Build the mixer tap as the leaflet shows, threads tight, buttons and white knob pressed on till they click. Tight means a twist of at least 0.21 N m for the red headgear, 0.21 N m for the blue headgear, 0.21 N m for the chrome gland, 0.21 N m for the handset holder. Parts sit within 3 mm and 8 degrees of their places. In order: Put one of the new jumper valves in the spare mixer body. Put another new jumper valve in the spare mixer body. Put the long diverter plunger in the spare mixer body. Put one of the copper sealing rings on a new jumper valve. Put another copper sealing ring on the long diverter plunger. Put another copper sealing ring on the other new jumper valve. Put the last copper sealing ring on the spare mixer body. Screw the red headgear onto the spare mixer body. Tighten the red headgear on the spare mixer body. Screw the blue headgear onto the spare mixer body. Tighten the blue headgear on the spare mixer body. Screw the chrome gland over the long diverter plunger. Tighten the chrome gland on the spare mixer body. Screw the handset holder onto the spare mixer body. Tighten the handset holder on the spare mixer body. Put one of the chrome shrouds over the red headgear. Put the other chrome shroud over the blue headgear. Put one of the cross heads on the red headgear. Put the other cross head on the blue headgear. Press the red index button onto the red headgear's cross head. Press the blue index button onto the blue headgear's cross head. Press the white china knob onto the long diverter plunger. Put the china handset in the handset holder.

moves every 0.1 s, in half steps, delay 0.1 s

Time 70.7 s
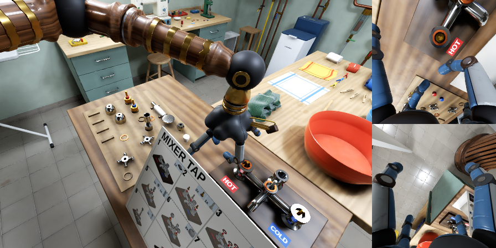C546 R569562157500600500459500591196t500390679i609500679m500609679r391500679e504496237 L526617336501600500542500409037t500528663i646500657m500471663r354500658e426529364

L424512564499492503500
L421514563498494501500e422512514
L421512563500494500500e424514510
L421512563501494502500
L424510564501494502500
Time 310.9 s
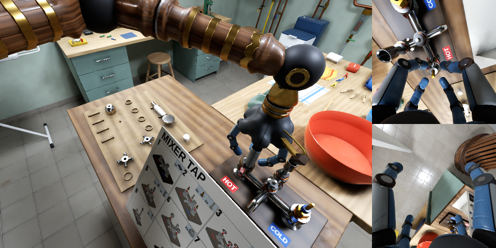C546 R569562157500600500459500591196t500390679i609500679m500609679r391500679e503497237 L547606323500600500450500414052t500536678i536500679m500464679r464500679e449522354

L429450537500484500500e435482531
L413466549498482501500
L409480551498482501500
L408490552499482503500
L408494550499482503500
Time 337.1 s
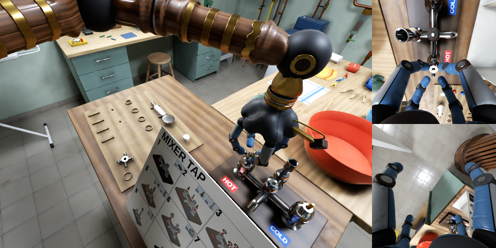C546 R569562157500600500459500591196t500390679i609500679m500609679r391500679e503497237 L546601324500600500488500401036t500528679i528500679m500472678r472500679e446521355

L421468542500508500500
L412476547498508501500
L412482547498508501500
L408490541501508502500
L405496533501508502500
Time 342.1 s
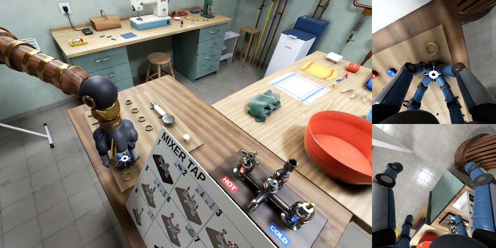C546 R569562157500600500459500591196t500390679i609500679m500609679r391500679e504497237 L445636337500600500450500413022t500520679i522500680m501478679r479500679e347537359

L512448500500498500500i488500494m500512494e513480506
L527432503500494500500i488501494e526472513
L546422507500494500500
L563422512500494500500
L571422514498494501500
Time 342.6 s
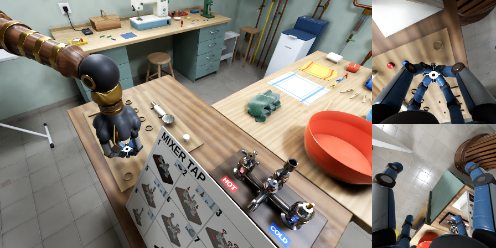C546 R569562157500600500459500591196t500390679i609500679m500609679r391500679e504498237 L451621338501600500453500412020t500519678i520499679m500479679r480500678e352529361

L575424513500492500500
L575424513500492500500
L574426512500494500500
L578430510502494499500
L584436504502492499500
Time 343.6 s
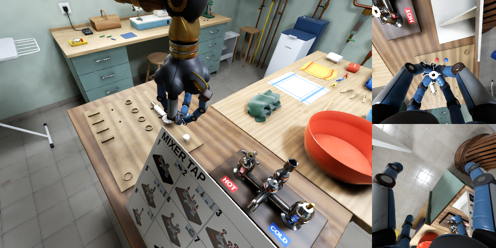C546 R569562157500600500459500591196t500390679i609500679m500609679r391500679e504498237 L498585340499600500465499406020t500519678i520500679m500479679r480500678e397510368

L592490448501492497500
L588502441501492497500
L586508437502494499500
L583512437502494499500
L582512435501494497500
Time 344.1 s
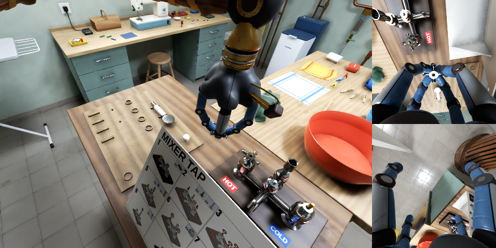C546 R569562157500600500459500591196t500390679i609500679m500609679r391500679e504498237 L523584326499600500472500404020t500519678i520500679m500479679r480500678e426509363

L582512435501494497500t500493496i489501494m501512494r511499494
L582512435501494497500
L583514432501494497500e590522451
L582514435501492497500e590528447
L582514435499492498500e590524440
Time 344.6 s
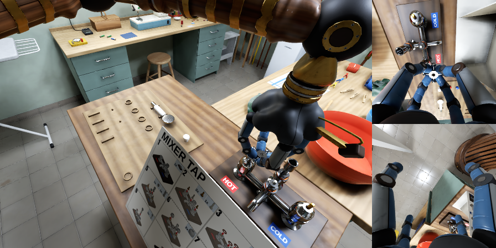C546 R569562157500600500459500591196t500390679i609500679m500609679r391500679e503498237 L547588309500600500478500403020t500519678i520500679m501479678r481500678e452512351

L582514435501494497500
L577516441501494497500
L568516446501494497500
L555518456501494497500
L541518467501494497500
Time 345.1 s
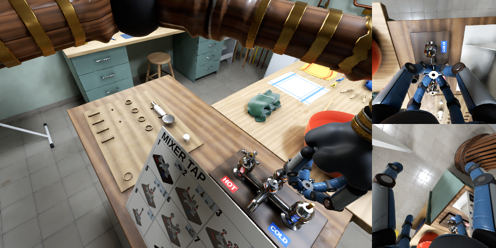C546 R569562157500600500459500591196t500390679i609500679m500609679r391500679e503497237 L568593293499600499484499401020t500519678i520500679m501479678r481500678e474517334

L520522483501496497500
L502522496
L496514500
hold
Li488499495r511500495
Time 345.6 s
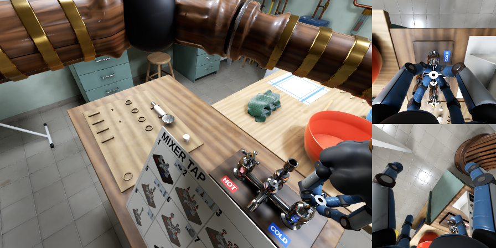C546 R569562157500600500459500591196t500390679i609500679m500609679r391500679e503497237 L576599287500600500488500401020t500519678i520500679m501479678r481500678e479520328

hold
hold
L499502498500498500500
L497506499
L497508499
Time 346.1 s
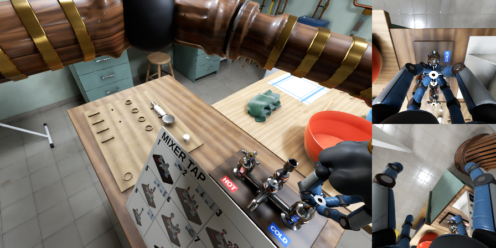C546 R569562157500600500459500591196t500390679i609500679m500609679r391500679e503497237 L576599287500600500488500401020t500519678i520500679m501479678r481500679e479520328

L497508499
L499510498500498500500
L499510498
L496508498
L496508498502498499500
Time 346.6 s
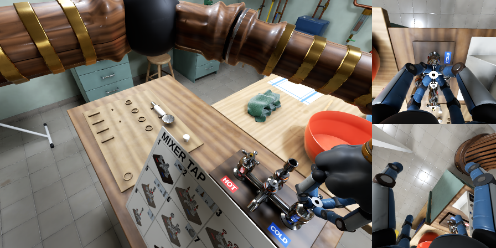C546 R569562157500600500459500591196t500390679i609500679m500609679r391500679e503497237 L576602288500600499489500401020t500519678i520500679m501479678r481500679e479522328

L497508499i488500493
L499508498
L499510498
L499510498
L497508499
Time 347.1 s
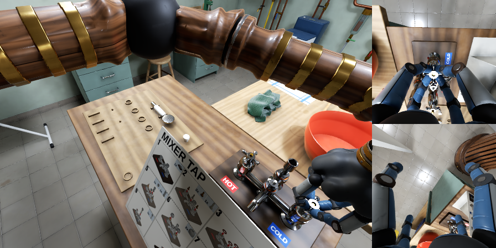C546 R569562157500600500459500591196t500390679i609500679m500609679r391500679e503497237 L576606287500600500490500400020t500519678i520500679m500479678r481500679e480523328

L497506499
L497504499
hold
hold
Lt500494497i490500495m500510495r509500495
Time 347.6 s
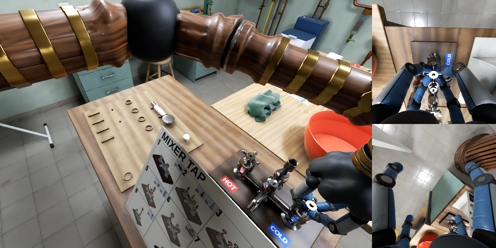C546 R569562157500600500459500591196t500390679i609500679m500609679r391500679e503497237 L576608288500600500490500400020t500519678i520500679m500479678r481500679e480525328

Lt500498499i496500498m500504498r504500498
Lt500501500i501500500m500499500r499500500
Lt500501500i501500500r499500500
Lt500501500i501500500m500498500r498500500
Lt500502500i502500500m500498500r498500500
Lt500505500i504500500m500496500r495500500
Lt500506500i505500500m500496500r494500500
hold
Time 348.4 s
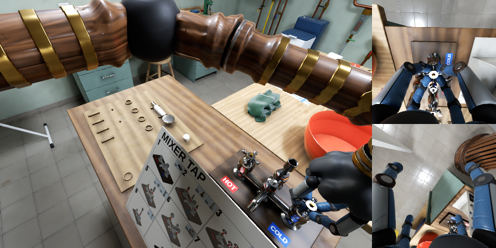C546 R569562157500600500459500591196t500390679i609500679m500609679r391500679e503497237 L576607288500600500490500400028t500523679i524500679m500476679r477500679e480524328

hold
Lt500501500
L499486498
L497470499
L483460507
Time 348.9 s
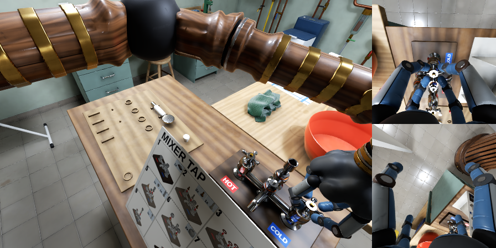C546 R569562157500600500459500591196t500390679i609500679m500609679r391500679e503497237 L576606288500600500490500400035t500528679i527500679m500473679r472500679e480524328

L466456520
L442464539
L421478551498498501500
L414492558
L412498559499498503500
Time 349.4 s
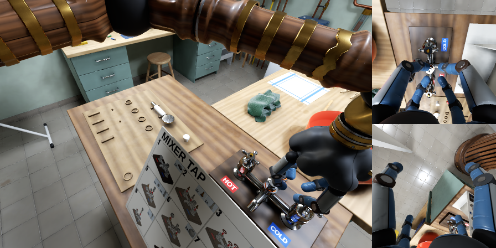C546 R569562157500600500459500591196t500390679i609500679m500609679r391500679e504497237 L562597297501600500491500400035t500528679i527500679m500473679r472500679e468518339

L412504559499496503500
L414508558
L414512558
L413516556499498503500
L414522555501496502500
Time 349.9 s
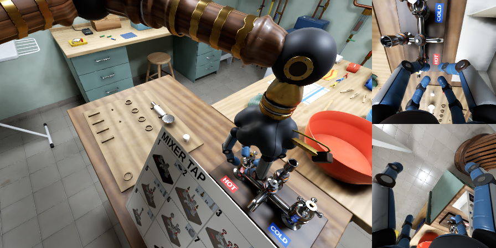C546 R569562157500600500459500591196t500390679i609500679m500609679r391500679e504497237 L540599312501600500492500400035t500528679i527500679m500473679r472500679e445517356

L417524556
L419528555498498501500e418522530
L418532553e416528527
L418534553501498502500
L421536551501496502500
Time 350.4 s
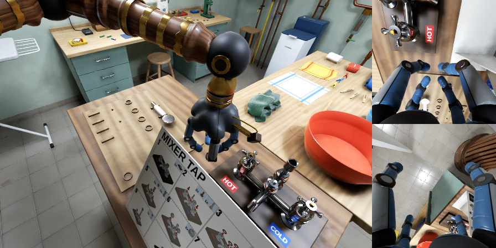C546 R569562157500600500459500591196t500390679i609500679m500609679r391500679e504498237 L514608330501600500495500400035t500528679i527500679m500473679r472500679e419520366

L422540549
L423542550
L428540547501498502500
L435540543
L446536534500498500500
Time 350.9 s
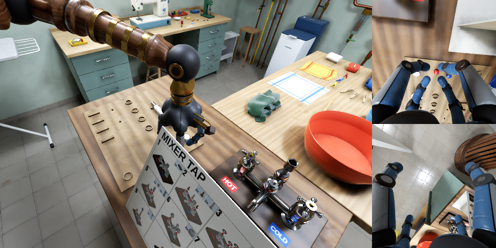C546 R569562157500600500459500591196t500390679i609500679m500609679r391500679e504497237 L494620345500600500497500400035t500528679i527500679m500473679r472500679e396524369

L459532524500498500500
L475528513
L492524502
L499514498
hold
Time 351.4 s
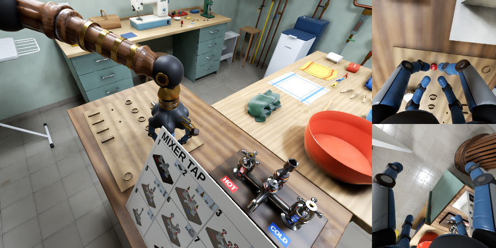C546 R569562157500600500459500591196t500390679i609500679m500609679r391500679e504497237 L486628350500600500498500400035t500528679i527500679m500473679r472500679e387529369

hold
hold
L499510498t500499499i498500499m500502499r502500499
L501522497t500496498i493500497m500506497r506500497
L501528497t500499500i497500499m500502499r502500499
L499526498t500496499i494500498m500505498r506500498
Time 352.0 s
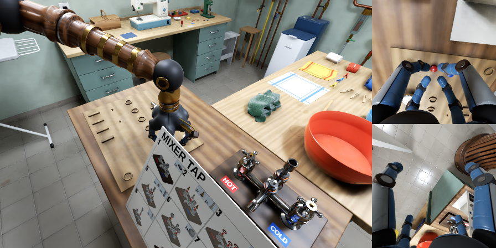C546 R569562157500600500459500591196t500390679i609500679m500609679r391500679e504497237 L486631350500600500498500400032t500526678i525500678m500475678r474500678e388531369

L498518497t500494497i491500496m500509496r509500496
L500510496502498499500t500501501i504500502m500497502r498500502
L501504497r494500503
hold
L499498498
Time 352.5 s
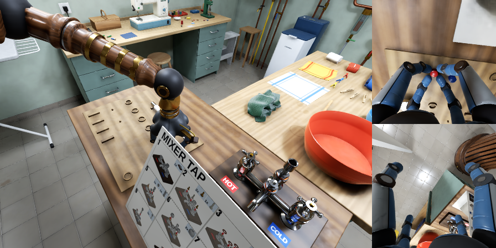C546 R569562157500600500459500591196t500390679i609500679m500609679r391500679e504497237 L486636350500600500499500400028t500524678i523500678m500477678r477500678e389533369

hold
Lt500502500
Li502501500
Lt500498500i498500500m500502500r502500500
L498500497500502500500t500496500i496500500m500505500r504500500
L498500497500504500500
L499500498500502500500t500496500i495500500m500505500r504500500
L499500498500498500500t500496500i495500500m500505500r504500500
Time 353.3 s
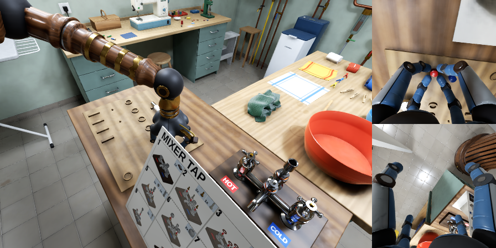C546 R569562157500600500459500591196t500390679i609500679m500609679r391500679e504497237 L486636350500600500497500400026t500523678i523500679m500478679r477500679e388533369

L500500496500500500500t500496500i495500500m500505500r504500500
Lt500496500i495500500m500505500r505500500
L498500497t500501500i499500500m500501500r501500500
L498498497500498500500t500497498i494500497m500506497r506500497
L498488497t500492495i489500493m500512493r511500493e500504500
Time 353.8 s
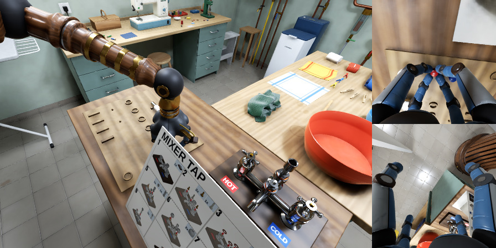C546 R569562157500600500459500591196t500390679i609500679m500609679r391500679e504497237 L486636350500600500497500400018t500519679i518500680m500482680r481500680e389533369

L502470496t500490494i485500491m500515491r514500491e503494501
L514452492r513500492e513480502
L526444485500502500500e529476502
L549442476t500491496
L568444469500504500500i487500493
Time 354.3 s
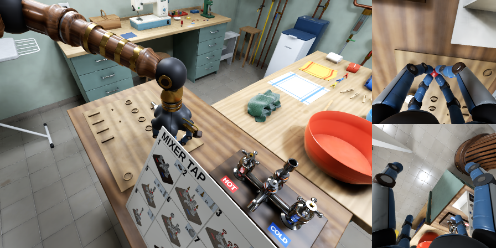C546 R569562157500600500459500591196t500390679i609500679m500609679r391500679e504497237 L489627348501600500498500400016t500519678i517500678m500484678r482500678e390529369

L576446464
L580448462500502500500
L580452462500502500500
L583454463500504500500
L583456463
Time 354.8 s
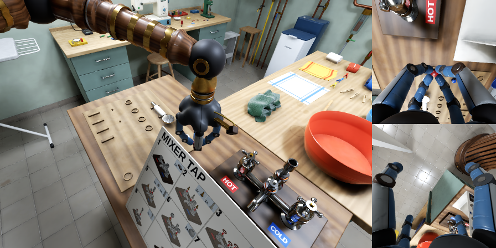C546 R569562157500600500459500591196t500390679i609500679m500609679r391500679e504498237 L511613339500600500495500400016t500519678i517500678m500484678r482500678e411523368

L582456461500502500500
L582456461502504499500
L582458461
L575464465501502497500
L567468467499502498500
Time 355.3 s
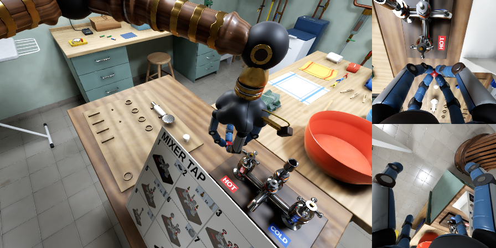C546 R569562157500600500459500591196t500390679i609500679m500609679r391500679e504497237 L534601329500600500492500400016t500519678i517500678m500484678r482500678e435518361

L555478472500504500500
L543490479
L522506487
L505516492
L497512499
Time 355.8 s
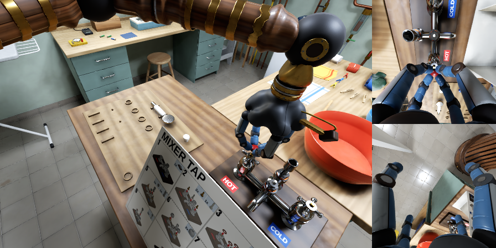C546 R569562157500600500459500591196t500390679i609500679m500609679r391500679e503497237 L548597323499600500490500401016t500519678i517500678m500484678r482500678e449517354

L497502499501500497500
Lt500491495m499513493r512501494
hold
hold
L501502497
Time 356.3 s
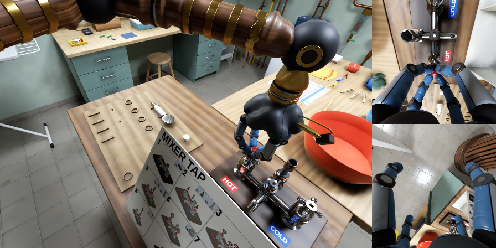C546 R569562157500600500459500591196t500390679i609500679m500609679r391500679e503497237 L548599323501600500490500401016t500519678i517500678m500484678r482501678e448518354

L501508497
L498510497
L498508497
L499508498
L501508497
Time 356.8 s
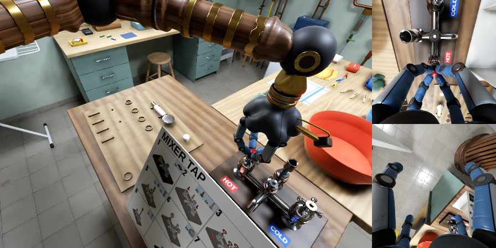C546 R569562157500600500459500591196t500390679i609500679m500609679r391500679e503497237 L548602323501600500490500401016t500519678i517500678m500484678r482501678e448519354

L498510497
L498510497
L498510497
L498512497
L499512498
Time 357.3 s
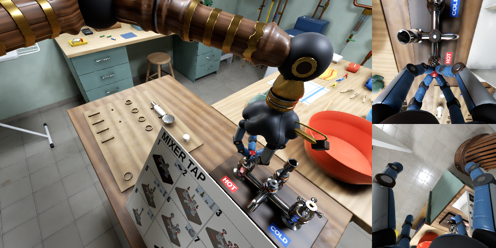C546 R569562157500600500459500591196t500390679i609500679m500609679r391500679e503497237 L548604323501600500490500401015t500518678i517500678m500484678r482501678e449520354

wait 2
Lt500494497i492500496m500509496r508500496
L498508497t500499499i498500499m500502499r502500499
L498506497t500501500i501500500m500499500r499500500
L499504498t500501500i501500500m500499500r499500500
L498490497t500502500i502500500m500498500r498500500
L495472499t500502500i503500500m500498500r498500500
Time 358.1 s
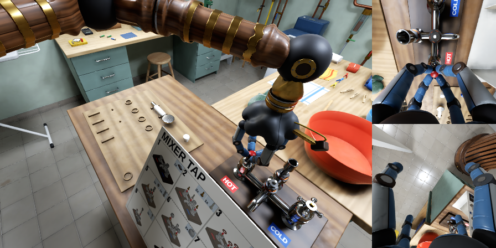C546 R569562157500600500459500591196t500390679i609500679m500609679r391500679e504498237 L548604323501600500490500401018t500520678i518500678m500482679r480501678e449521354

L473464505t500505500i507500500m500493500r495500500
L446472511
L422494518500498500500e441504530
L405514524r498499500
L400528524499496503500
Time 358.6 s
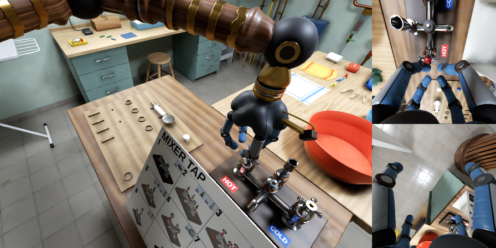C546 R569562157500600500459500591196t500390679i609500679m500609679r391500679e503497237 L538599326501600501491501400031t500525678i525500678m500475679r475501678e438517359

L401534526499496503500
L405534524
L404534522498498501500
L402536523498496501500
L403536525501496502500
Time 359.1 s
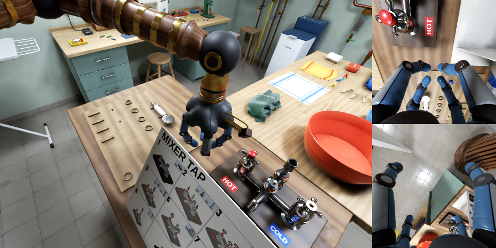C546 R569562157500600500459500591196t500390679i609500679m500609679r391500679e504497237 L510608334501600500493500400032t500525678i525500678m500474679r474500678e412520367

L403536525501496502500
L405536524
L413536521498498501500
L421534519501496502500
L436532514501496502500e441520495
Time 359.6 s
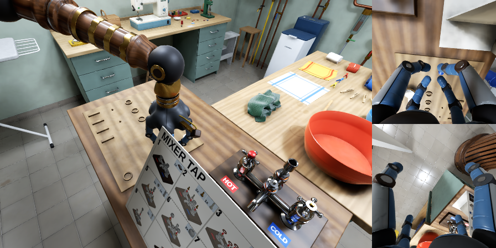C546 R569562157500600500459500591196t500390679i609500679m500609679r391500679e504497237 L484619341501600500496500400032t500525678i525500678m500474679r474500678e386524369

L452530510
L474528506
L491522501
L498512497
hold
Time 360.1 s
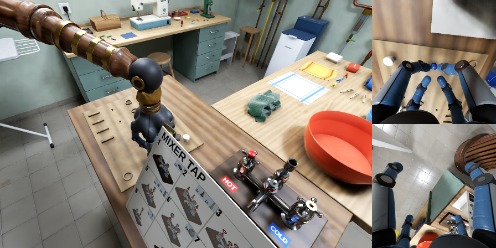C546 R569562157500600500459500591196t500390679i609500679m500609679r391500679e504498237 L473628344500600500498500400032t500525678i525500678m500474679r474500678e376528368

hold
L499498498
L499500498
L501510497
L501522497
L501528497
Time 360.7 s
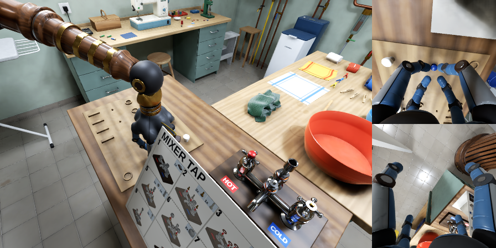C546 R569562157500600500459500591196t500390679i609500679m500609679r391500679e504498237 L473629344500600500498500400032t500525678i525500678m500474679r474500678e376529368

L499526498499498498500
L498518497
L498512497
hold
hold
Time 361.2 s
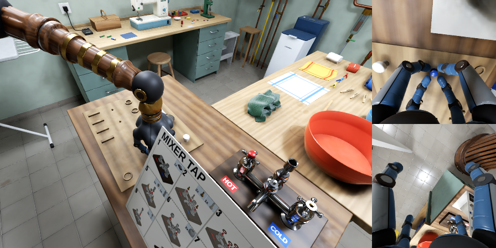C546 R569562157500600500459500591196t500390679i609500679m500609679r391500679e504498237 L473636344500600499499499400032t500525678i525500678m500474679r474500678e377533368

Lt500501501i501500501
Lm501499501
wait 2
L499500498500502500500t500497500i497500500m501502500r502500500
L499500498500504500500t500495500i495500500m500505500r504500501
Lt500495500i494500500
L498500497500498500500t500495500i494500500m500505500r505500500
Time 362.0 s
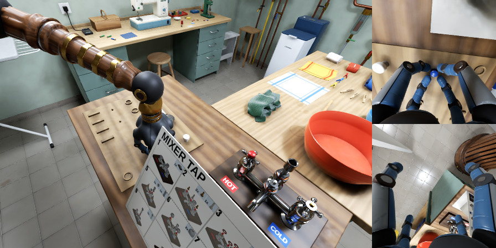C546 R569562157500600500459500591196t500390679i609500679m500609679r391500679e504498237 L474636344500600500497500400028t500523679i524500679m500476679r475500679e377533368

L498500497500500500500t500495500i494500500m500505500r506500500
Lt500495500i494500500m500505500r506500500
Lt500499500i499500500m500501500r506500500
L499500498500498500500t500496498i495500497m500505497r505500497
L499488498t500492495i489500493m500511493r510500493
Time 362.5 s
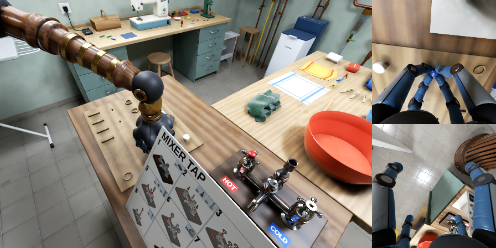C546 R569562157500600500459500591196t500390679i609500679m500609679r391500679e504498237 L473636344500600500497500400018t500518680i518500680m500481680r481500680e377533368

L501468497t500489494i483500491m500516491r514500491
L502442496i484500491r515500492
L509426495r514500492e508464502
L531420493500502500500e530464503
L557422490i485501492e557464506
